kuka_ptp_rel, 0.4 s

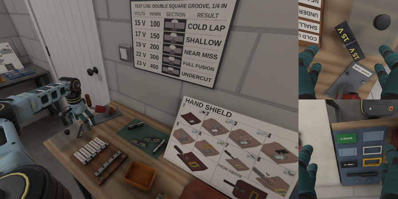R joints 45 126 -24 130 -54 93 109, 275 -385 1116, 0 0 -100, 0 100 0, 112, tips 19 -66 131, 19 66 131, -19 66 131, -19 -66 131. L joints 96 96 -105 67 -87 81 78, 322 681 905, 0 0 -100, -29 96 0, 100, tips 19 58 132, 19 -58 132, -19 -58 132, -19 57 132. Torso joints 690. Base. Head 40 33. Camera 119 58 1410, 64 54 -55, 64 -77 0

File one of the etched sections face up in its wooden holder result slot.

L: PTP_REL {A1 -1.79, A2 0.47, A3 1.25, A4 2.30, A5 -0.05, A6 -0.54, A7 -21.49}
L: GRIP(102.4)
L: SET_thumb({thumb_x 0.0, thumb_y 0.3, thumb_z -1.1})
L: SET_index({index_x 0.0, index_y -1.2, index_z -1.1})
L: SET_middle({middle_x 0.0, middle_y -0.5, middle_z -1.0})
L: SET_ring({ring_x 0.0, ring_y 2.1, ring_z -0.8})
